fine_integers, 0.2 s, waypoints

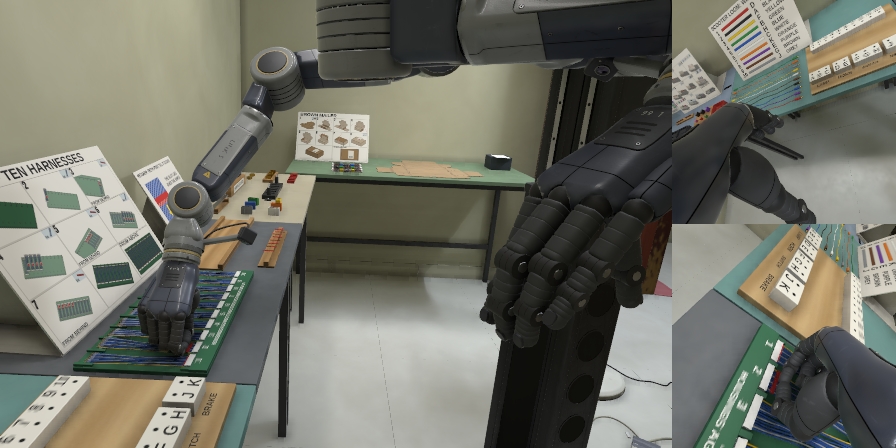R 560 -76 1, 0 0 -100, 37 93 0, 0, tips 18 40 106, 20 51 108, 6 43 72, -10 40 64, -21 39 58. L 302 381 274, 0 0 -100, -100 0 0, 96, tips 15 12 123, 21 -106 124, 4 -106 125, -13 -107 122, -28 -104 102. Base. Camera 559 603 411, -33 -90 -28, -94 33 4
56033,-7589,102,5835,30844,-42,0,1790,3956,10619,1967,5101,10752,643,4315,7239,-966,4023,6416,-2117,3942,5794,30217,38077,27397,22204,-22212,-34,9600,1505,1200,12308,2110,-10567,12423,401,-10621,12529,-1254,-10690,12154,-2815,-10437,10222,0,0,0

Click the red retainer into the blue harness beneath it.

55265,-7412,133,5859,30896,-56,0,1796,4265,10450,2003,4876,10621,644,4368,6855,-964,4124,6118,-2070,3937,5554,30202,38037,27417,22207,-22217,-27,9600,1505,1200,12308,2110,-10567,12423,401,-10621,12530,-1254,-10690,12154,-2815,-10437,10222,-28,28,2
